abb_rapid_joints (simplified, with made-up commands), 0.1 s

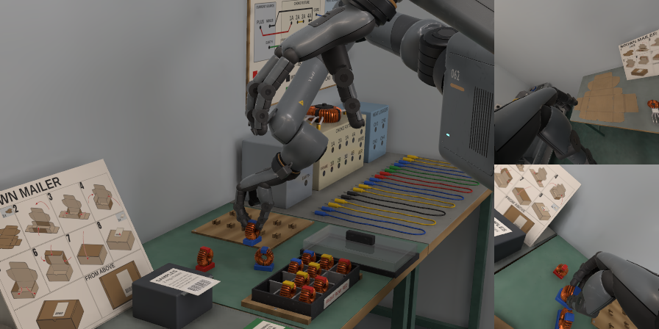R joints 83 91 -113 125 -146 62 -65, 446 -346 125, 5 -3 -100, 79 -61 6, 15, tips 17 30 123, 25 61 124, 6 61 124, -13 42 57. L joints 19 90 17 123 87 -90 38, 493 352 503, 0 0 -100, -100 0 0, 96, tips 17 13 122, 29 -106 123, 6 -107 125, -18 -107 121. Torso joints 738. Base. Camera 690 1203 687, -14 -95 -27, -99 14 1
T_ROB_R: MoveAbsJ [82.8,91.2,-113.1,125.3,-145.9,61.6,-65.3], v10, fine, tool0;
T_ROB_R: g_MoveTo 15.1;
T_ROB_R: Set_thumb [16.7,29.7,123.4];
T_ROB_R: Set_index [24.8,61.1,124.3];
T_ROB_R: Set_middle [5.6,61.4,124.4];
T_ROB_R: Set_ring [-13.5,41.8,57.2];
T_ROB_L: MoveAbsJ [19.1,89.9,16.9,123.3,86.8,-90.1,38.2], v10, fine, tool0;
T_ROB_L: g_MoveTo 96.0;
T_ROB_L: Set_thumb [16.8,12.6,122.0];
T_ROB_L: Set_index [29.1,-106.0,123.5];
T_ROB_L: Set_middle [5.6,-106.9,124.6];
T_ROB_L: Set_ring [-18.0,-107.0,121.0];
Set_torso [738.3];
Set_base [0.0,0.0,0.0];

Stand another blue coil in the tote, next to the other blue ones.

T_ROB_R: MoveAbsJ [81.2,84.7,-110.6,131.0,-146.6,71.3,-57.8], v400, fine, tool0;
T_ROB_R: g_MoveTo 0.1;
T_ROB_R: Set_thumb [20.0,54.7,114.4];
T_ROB_R: Set_index [23.8,48.9,120.1];
T_ROB_R: Set_middle [5.6,49.8,119.4];
T_ROB_R: Set_ring [-13.4,42.7,56.2];
T_ROB_L: MoveAbsJ [19.0,89.8,17.1,123.3,86.8,-90.1,38.2], v10, fine, tool0;
Set_base [-0.1,-0.1,0.0];
